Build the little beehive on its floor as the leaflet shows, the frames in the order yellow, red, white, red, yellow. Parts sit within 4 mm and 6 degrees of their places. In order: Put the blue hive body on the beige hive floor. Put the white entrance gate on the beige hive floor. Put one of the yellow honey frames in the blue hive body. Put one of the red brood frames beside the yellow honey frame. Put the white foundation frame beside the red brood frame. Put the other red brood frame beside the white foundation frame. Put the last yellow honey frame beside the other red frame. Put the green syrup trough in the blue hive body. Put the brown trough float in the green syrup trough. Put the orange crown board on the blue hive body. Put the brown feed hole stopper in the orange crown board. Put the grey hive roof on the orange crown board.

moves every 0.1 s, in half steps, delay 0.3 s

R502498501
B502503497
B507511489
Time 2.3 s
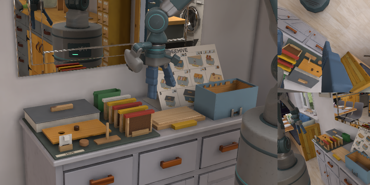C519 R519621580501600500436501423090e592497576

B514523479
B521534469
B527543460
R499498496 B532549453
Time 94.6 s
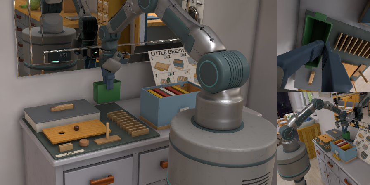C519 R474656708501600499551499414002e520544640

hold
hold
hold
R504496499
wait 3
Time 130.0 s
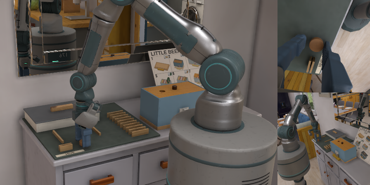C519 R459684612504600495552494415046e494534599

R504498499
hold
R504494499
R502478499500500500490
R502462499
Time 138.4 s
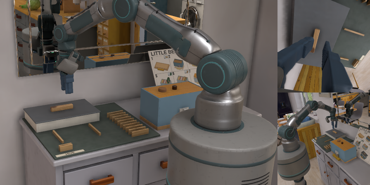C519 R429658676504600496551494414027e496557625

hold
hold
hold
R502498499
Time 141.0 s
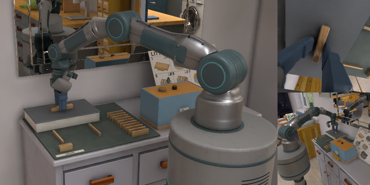C519 R425674677503600497552495414020e492570626

hold
R502492499
R502478499
R502460499
R503450497
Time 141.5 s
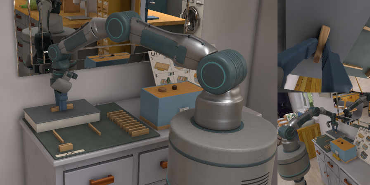C519 R425674677503600496551495414017e492570626

R503452497
R504470499
R504486499
hold
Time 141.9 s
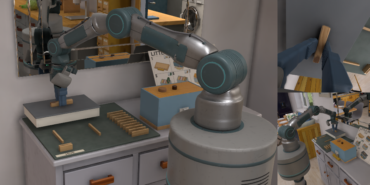C519 R425665677503600497552496414017e493565625

hold
R504474499
R508450500
R520420502
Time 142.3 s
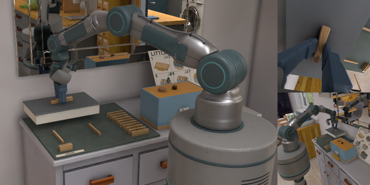C519 R425665676503600496552495414017e493565625

R535406504
R554404506
R573414507
R588428509
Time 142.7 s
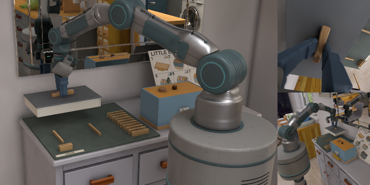C519 R429650677503600497552496414017e497554624

R598440512
R604454512
R608464511
R610472510
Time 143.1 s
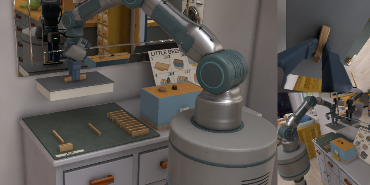C519 R445638679503600497552496414017e509535622

R612476512499502498500
R612482512
R610488512
R610492512
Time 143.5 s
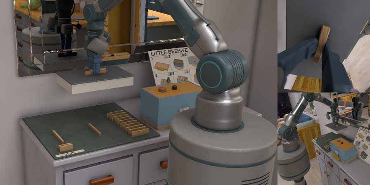C519 R467632681503600497551496414017e522522621

R611494514
R611494514
R610496512
R610496510
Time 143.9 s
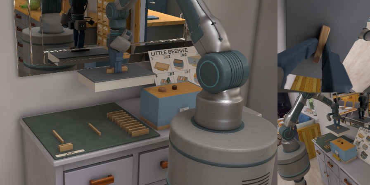C519 R490631684503600496551495414017e534515621

R610496510
R610496512
R610500512
R610500512
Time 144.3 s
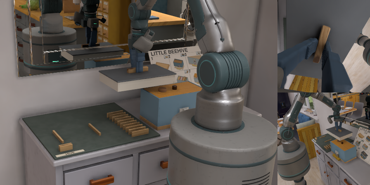C519 R512631687502600496551495414017e545510620

R608502513
R604504512
R595510509501502498500
R564518505
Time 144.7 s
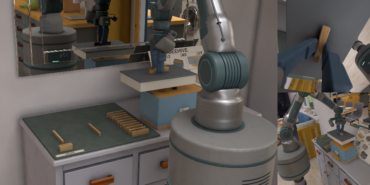C519 R535632690502600496551495414017e555508621

R530522501
R506516498
hold
hold
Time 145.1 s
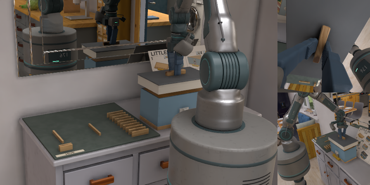C519 R549636692503600496550495414017e561509624

hold
hold
hold
R497496497
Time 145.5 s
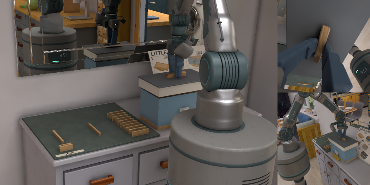C519 R549637692503600496550495414017e561509624

R495496497
hold
hold
hold
R499498496502500501500
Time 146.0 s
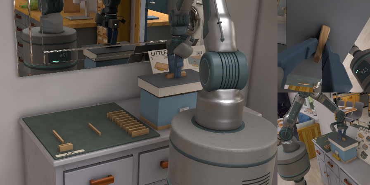C519 R549637692503600496550495414017e560509624

R498500494
R498508494
R499514496
R501518498
R501516498
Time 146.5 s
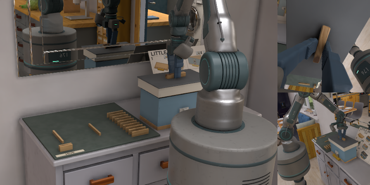C519 R549638691503600497550496414017e560509624

R501516496
R499514496
R499508496
hold
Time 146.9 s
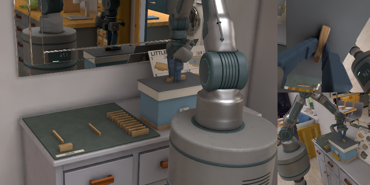C519 R549642692503600497550496414017e560511627

hold
hold
R499498498500500500510
R499498498500500500507
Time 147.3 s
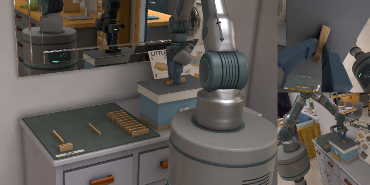C519 R549644691502600497550497414017e560512628

hold
hold
R499494498
R499474496
R500450494
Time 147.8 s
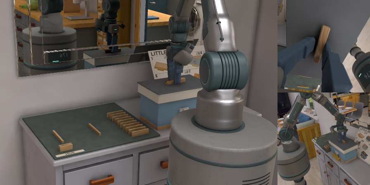C519 R549644691502600497550496414024e560512628

R506420486
R515402474500500500536
R528402456
R538418445
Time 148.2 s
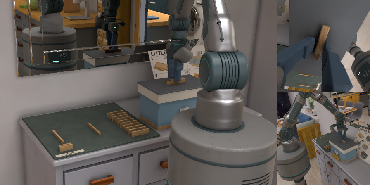C519 R549638691502600497550497414024e561508622

R535440450
R524460463
R511482480
R503494491
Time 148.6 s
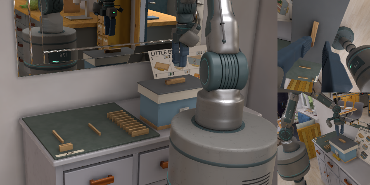C519 R555620682502600498550497414056e566499606

hold
hold
hold
hold
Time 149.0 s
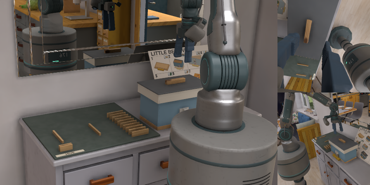C519 R557616679502600497550497414060e566497603

R501498496
hold
hold
hold
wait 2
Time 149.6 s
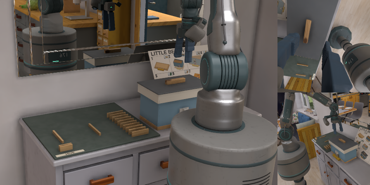C519 R557616679502600497550496414060e566497603

hold
hold
hold
hold
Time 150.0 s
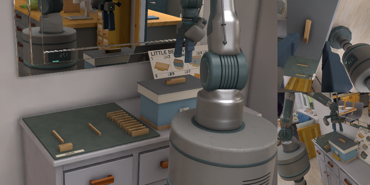C519 R557616679502600497550496414060e566497603

hold
hold
hold
hold
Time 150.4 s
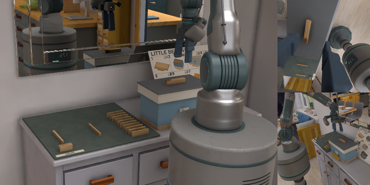C519 R557616679502600497550496414060e566497603

done
